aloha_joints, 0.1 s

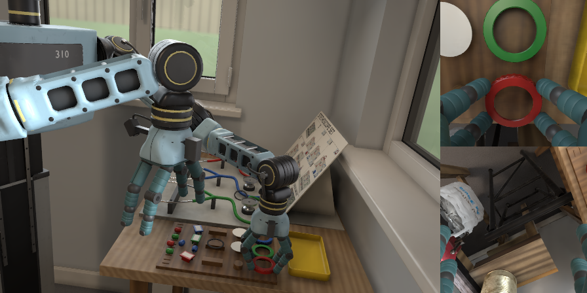R joints 81 17 -67 75 -104 107 144, 535 -69 244, 0 0 -100, 0 100 0, 112, tips 19 -66 131, 19 66 131, -19 66 131, -19 -66 131. L joints 56 13 -43 44 -139 88 46, 604 203 22, 0 0 -100, 88 47 0, 40, tips 19 28 131, 19 -29 131, -19 -28 131, -19 28 131. Torso joints 756. Base. Camera 868 -474 522, -49 81 -31, 83 54 9
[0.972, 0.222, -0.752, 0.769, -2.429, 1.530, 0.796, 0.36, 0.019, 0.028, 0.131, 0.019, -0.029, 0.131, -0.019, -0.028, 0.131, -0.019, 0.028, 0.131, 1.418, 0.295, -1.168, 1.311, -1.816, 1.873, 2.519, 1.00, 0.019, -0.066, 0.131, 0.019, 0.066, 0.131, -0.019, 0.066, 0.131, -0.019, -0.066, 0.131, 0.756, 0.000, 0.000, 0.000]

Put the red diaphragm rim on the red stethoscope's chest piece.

[0.976, 0.223, -0.751, 0.772, -2.428, 1.536, 0.796, 0.23, 0.019, 0.023, 0.130, 0.019, -0.021, 0.129, -0.019, -0.020, 0.129, -0.019, 0.020, 0.129, 1.418, 0.295, -1.168, 1.311, -1.816, 1.873, 2.519, 1.00, 0.019, -0.066, 0.131, 0.019, 0.066, 0.131, -0.019, 0.066, 0.131, -0.019, -0.066, 0.131, 0.756, 0.000, 0.000, 0.000]
